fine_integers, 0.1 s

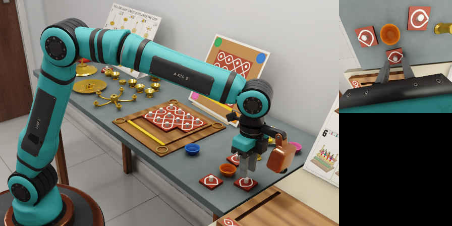R 557 -588 52, 0 0 -100, 97 25 0, 32. Camera -82 -1249 703, 45 77 -46, 86 -51 0
55658,-58811,5164,19176,24865,-29,3154

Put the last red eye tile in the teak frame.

55657,-58841,4606,19176,24867,-25,3154
